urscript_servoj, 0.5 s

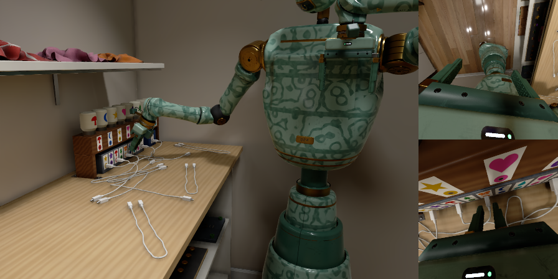R joints -12 33 45 94 45 -94 65, 254 -709 65, 16 -48 -86, -95 -31 0, 21. L joints 117 42 -87 133 -101 112 -125, 294 141 359, 0 0 -100, 0 -100 0, 110. Torso joints 406. Base. Camera 1195 317 412, -81 -54 -22, -56 83 0
servoj([-0.2026, 0.5772, 0.7915, 1.6322, 0.7922, -1.6395, 1.1303]) # right
rq_move(207) # right
servoj([2.0432, 0.7340, -1.5172, 2.3196, -1.7710, 1.9545, -2.1772]) # left
rq_move(0) # left
set_torso([0.406])
set_base([0.000, 0.000, 0.0000])

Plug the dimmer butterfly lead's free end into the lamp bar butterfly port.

servoj([-0.0606, 0.4781, 0.7794, 1.7155, 0.6703, -1.9682, 1.5471]) # right
servoj([2.0440, 0.7343, -1.5163, 2.3197, -1.7703, 1.9549, -2.1774]) # left
